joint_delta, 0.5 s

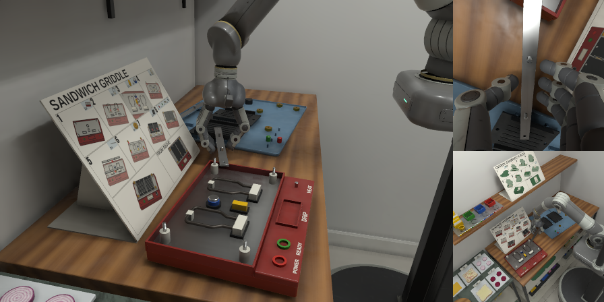R joints -29 44 -24 102 21 46 -45, 612 117 917, 3 8 -100, 95 30 5, 32, tips 0 -29 176, 30 26 178, 0 27 178, -30 26 178. Torso joints 830. Base. Camera 403 980 1301, 20 -89 -42, -97 -23 3

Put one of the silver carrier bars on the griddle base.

R501504503501505493499491t500505500i500496500m500495500r500495500
